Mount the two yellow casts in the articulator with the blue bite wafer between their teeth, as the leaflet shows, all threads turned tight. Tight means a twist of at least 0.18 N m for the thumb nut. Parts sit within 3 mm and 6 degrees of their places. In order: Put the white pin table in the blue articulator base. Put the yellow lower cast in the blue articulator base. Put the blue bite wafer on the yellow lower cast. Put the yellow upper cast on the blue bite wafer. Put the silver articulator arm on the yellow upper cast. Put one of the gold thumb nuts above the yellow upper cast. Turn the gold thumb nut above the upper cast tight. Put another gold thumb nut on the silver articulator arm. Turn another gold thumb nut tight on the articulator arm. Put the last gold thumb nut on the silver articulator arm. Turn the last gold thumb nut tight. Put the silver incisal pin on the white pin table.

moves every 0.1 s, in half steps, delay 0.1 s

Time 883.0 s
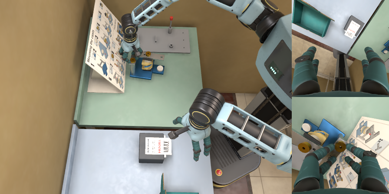C561 R486749441500600500409500458023t519481631i519520632m481518631r481483631e547647448 L539688317500600500456500590111t519566631i519434631m481434631r481566631e607643284

R506498500500510500500t500506497i500487495m500491496r500510495
Rt500510496i500481493m500487494r500514493
hold
Rt500510497r500508497
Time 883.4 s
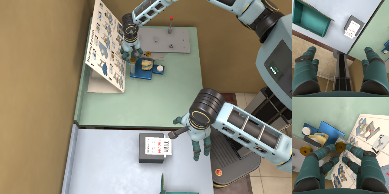C561 R486749441500600500407500464020t519482630i519518631m481508627r481494627e547647448 L538688317500600500456500590111t519566631i519434631m481434631r481566631e607643284

Rm500495498
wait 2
R504498499500498500500t500505498i500491497m500497499r500502499
R502498499500494500500t500500499i500499500m500499500r500499500
R502498499500488500500t500498500i500502500m500502500r500498500
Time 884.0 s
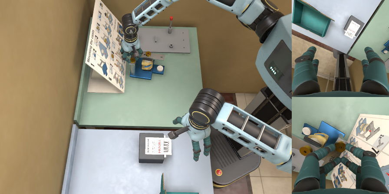C561 R486749441500600500407500462021t519482630i519519631m481508627r481494627e547647448 L538688317500600500456500590111t519566631i519434631m481434631r481566631e608643284

R502496499500484500500t500496500i500504500m500504500r500496500
R501496498500482500500t500496500i500504500m500505500r500496500
R501498498500482500500
Rt500499500m500506501r500492501
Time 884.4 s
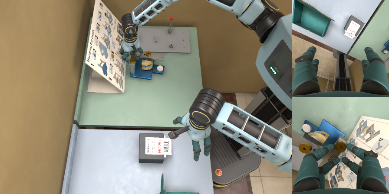C561 R486749441500600500411500453029t519477630i519523631m481512628r481490627e547647448 L539688317500600500456500590111t519566631i519434631m481434631r481566631e607643284

R502498499501494502500t500500501m500508502r500490503
Rt500500501m500509503r500489503
Rt500499501m500508503r500491503
R502496499500500500500
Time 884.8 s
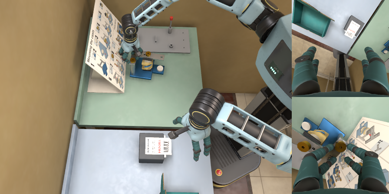C561 R485749441500600500413500451030t519477631i519523631m481519630r481481630e547647448 L539688317500600500456500590111t519566631i519434631m481434631r481566631e607643284

hold
Rm500502500
R504498499t500505500i500495500m500495500r500504500
R504498499500502500500m500495500
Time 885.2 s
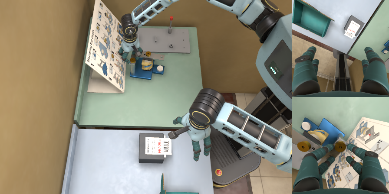C561 R485749441500600500413500451029t519477631i519523631m481523631r481478631e547647448 L538688317500600500456500590111t519566631i519434631m481434631r481566631e607643284

R506496500500506500500t500505500i500495500r500505500
R506496500500516500500t500505500i500498500m500495500r500505500
R508496500500524500500t500500499i500500499m500496500r500504500
R506498500500522500500t500504499i500493498m500495499r500504499
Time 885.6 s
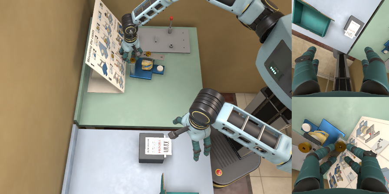C561 R486749441500600500409500458023t519481632i519521631m481516631r481483631e547647448 L539688317500600500456500590111t519566631i519434631m481434631r481566631e607643284

R506498500500514500500t500508497i500486495m500490496r500509496
Rt500511496i500482494m500486494r500513494
hold
Rt500511497i500482494r500508497
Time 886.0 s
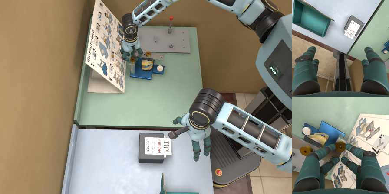C561 R486749441500600500407500464020t519482630i519519631m481507627r481492627e547647447 L538688317500600500456500590111t519566631i519434631m481434631r481566631e607643284

Rt500511497
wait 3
Rt500505498i500491497m500498499r500502499
R502498499500496500500t500500499i500500499m500499500r500500499
R502498499500488500500t500498500i500502500m500502500r500498500
R501498498500482500500t500496500i500504500m500504500r500496500
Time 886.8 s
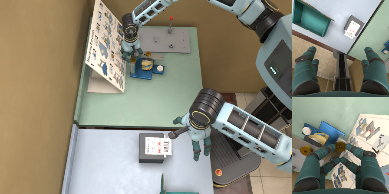C561 R486749441500600500407500463021t519482631i519519631m481506627r481493627e547647447 L539688317500600500456500590111t519566631i519434631m481434631r481566631e607643284

R501498498500480500500t500494500i500506500m500511501r500490502
R501498498500482500500t500494500i500506500m500513503r500488503
R501496498499488502500t500497500i500502500m500512503r500489503
Ri500499500m500509502r500492502
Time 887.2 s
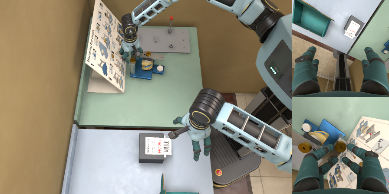C561 R486749441500600500412500452033t519476631i519526631m481516629r481483629e547647448 L538688317500600500456500590111t519566631i519434631m481434631r481566631e607643284

Rt500501500m500505501
Rm500503501r500497501
R504498499m500502501
hold
Rr500499500
Rt500504500i500495500m500495500r500505500
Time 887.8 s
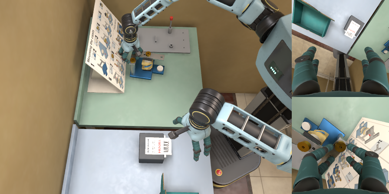C561 R485749441500600500413500451031t519476631i519524631m481524631r481477631e547647448 L539688317500600500456500590111t519566631i519434631m481434631r481566631e607643284

R504498499500502500500
R504498499500506500500t500504500i500495500m500495500
R506498500500516500500t500504500i500495500m500495500r500505500
R508496500500524500500t500504500i500500499m500495500r500504500e498502499
R508496500500522500500t500502499i500495498m500497499r500503499e498502499
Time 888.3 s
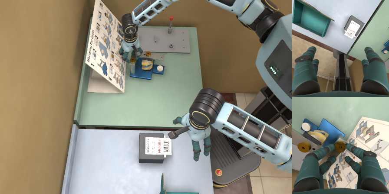C561 R486749441500600500410500456023t519480631i519520632m481518631r481483631e547647448 L538688317500600500456500590111t519566631i519434631m481434631r481566631e607643284

R506498500500516500500t500505498i500489496m500492497r500508497e498504499
R504498499t500509496i500482494m500487494r500513494
Rr500512495
Rt500510497i500483494m500490496r500510496
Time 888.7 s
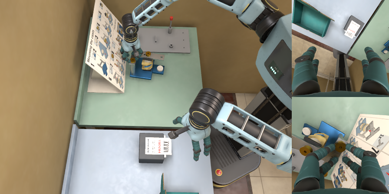C561 R486749441500600500407500464020t519482630i519519631m481511629r481489629e547647448 L538688317500600500456500590111t519566631i519434631m481434631r481566631e607643284

Rm500495498r500505498
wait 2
R504498499502498501500t500505498i500491497m500498499r500502499
R502498499502494501500t500499500i500499500m500499500r500501500
R502496499500488500500t500498500i500502500m500502500r500498500
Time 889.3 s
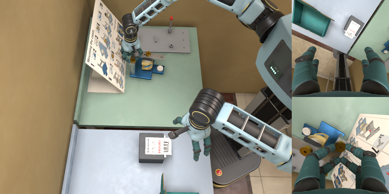C561 R486749441500600500407500464020t519482630i519519631m481506627r481493627e547647448 L538688317500600500456500590111t519566631i519434631m481434631r481566631e608643284

R502496499500484500500t500496500i500504500m500504500r500496500
R501498498500480500500t500496500i500504500m500505500r500495500
R501498498500482500500t500497500
R501498498500488500500t500499500i500501500m500507501r500493501
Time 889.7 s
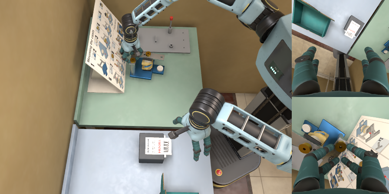C561 R486749441500600500411500454029t519477630i519523631m481511627r481489627e547647448 L539688317500600500456500590111t519566631i519434631m481434631r481566631e607643284

Rm500509503r500491503
Rm500510503r500490503
Rt500499501i500501500m500508503r500492503
hold
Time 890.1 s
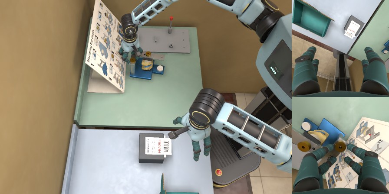C561 R485749441500600500412500452030t519477630i519523631m481519630r481481630e547648448 L539688317500600500456500590111t519566631i519434631m481434631r481566631e607643284

Rm500503501r500497501
Rm500502500
Rt500506500i500495500m500495500r500504500
R504496499500502500500m500495500
R506496500500506500500t500506500i500495500r500505500
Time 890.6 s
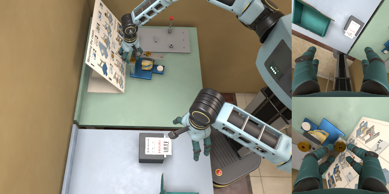C561 R485749441500600500412500452025t519480631i519521631m481520631r481480631e547648448 L539688317500600500456500590111t519566631i519434631m481434631r481566631e607643284

R506496500500516500500t500501500i500495500m500495500r500505500
R508498500500524500500t500502499i500498500m500499500r500501500
R506498500500520500500t500506498i500492498m500494498r500506498
Rt500510496i500487495m500489495r500511495
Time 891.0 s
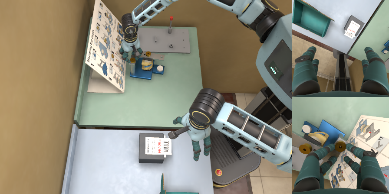C561 R486749441500600500408500462022t518481631i519520632m481516631r481483631e547647448 L539688317500600500456500590111t519566631i519434631m481434631r481566631e607643284

Rt500512496i500483493m500485494r500514494
Rm500489495
Rt500512496i500483493
Ri500483494r500504499
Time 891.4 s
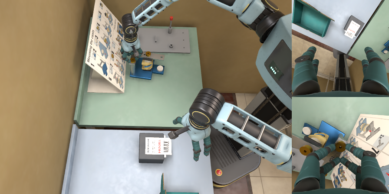C561 R486749441500600500407500463020t518483631i519519631m481506627r481493627e547647448 L539688317500600500456500590111t519566631i519434631m481434631r481566631e607643284

Rm500496499
Rt500509497i500487496m500497499r500503499
Rt500503499i500496498m500499499r500501499
R502496499500496500500t500499500i500501500m500501500r500499500
R502496499500490500500t500497500i500503500m500503500r500497500
R501498498500482500500t500495500i500505500m500505500r500495500
R501498496499480502500t500494500i500505500m500511502r500489502
R501498496499480502500t500496500i500503500m500512503r500488503
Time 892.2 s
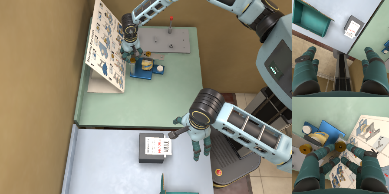C561 R486749441500600500410500457028t518479631i519523631m481510627r481490627e547647448 L538688317500600500456500590111t519566631i519434631m481434631r481566631e607643284

Rt500499500i500501500m500511503r500489503
Ri500499500m500508502
Rr500496501
Rm500503501r500497501
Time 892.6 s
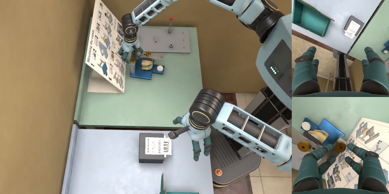C561 R485749441500600500413500450032t518476631i519524631m481521630r481479630e547647448 L539688317500600500456500590111t519566631i519434631m481434631r481566631e607643284

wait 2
R504496499500502500500t500505500i500495500m500496500r500504500
R504496499500506500500
R506496502500516500500i500495500
R508498502502524501500t500505500i500498500m500496500r500504500
